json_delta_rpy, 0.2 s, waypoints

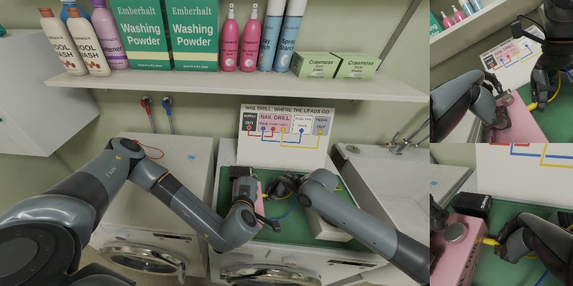R 535 -75 24, -36 46 -81, 93 10 -35, 0, tips 19 35 123, 25 59 123, 6 44 75, -13 41 67. L 494 3 98, 50 -10 -86, -86 -19 -48, 16, tips 19 -23 106, 26 -68 109, 6 -44 75, -13 -40 67. Base. Camera 130 27 627, 71 23 -66, 31 -95 0

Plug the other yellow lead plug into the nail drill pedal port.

{"right": {"position": {"x": -0.3, "y": -0.8, "z": 0.7}, "grip": 0.25, "thumb": {"thumb_x": -4.4, "thumb_y": -16.8, "thumb_z": 0.7}, "index": {"index_x": 1.2, "index_y": 15.0, "index_z": 1.9}, "middle": {"middle_x": 0.0, "middle_y": 0.0, "middle_z": -0.1}, "ring": {"ring_x": 0.0, "ring_y": 0.0, "ring_z": -0.7}}, "left": {"position": {"x": -0.5, "y": 0.5, "z": 22.1}, "rotation": {"roll": 0.1, "pitch": -1.1, "yaw": 0.2}, "grip": 0.25, "thumb": {"thumb_x": 0.0, "thumb_y": 7.9, "thumb_z": 0.6}, "index": {"index_x": 0.2, "index_y": -0.4, "index_z": 0.0}, "middle": {"middle_x": 0.0, "middle_y": 0.0, "middle_z": -0.2}, "ring": {"ring_x": -0.1, "ring_y": -0.2, "ring_z": -0.5}}}
